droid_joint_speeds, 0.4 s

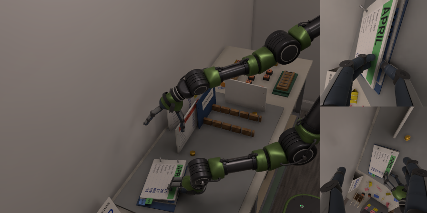R joints -44 62 25 -22 -31 -152, 691 331 244, 26 17 -95, -82 -47 -31, 126, tips 0 -75 145, 12 74 147, -12 74 146. L joints 35 15 74 17 -87 -27, 598 463 47, 77 -6 -63, -62 -29 -73, 5, tips 0 14 147, 12 -5 144, -12 -12 147. Torso joints 738. Base. Camera 97 1275 1243, 42 -65 -63, -88 -47 -10

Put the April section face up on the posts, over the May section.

[0.00, -0.04, 0.08, 0.02, -0.04, -0.03, 0.00, 0.000, 0.000, 0.000, 0.000, 0.000, 0.000, 0.000, 0.000, 0.000, 0.01, -0.02, 0.06, 0.00, -0.04, 0.01, 0.81, 0.000, 0.066, 0.019, 0.000, -0.050, 0.014, 0.000, -0.054, 0.013, 0.000, 0.000, 0.000, 0.000]
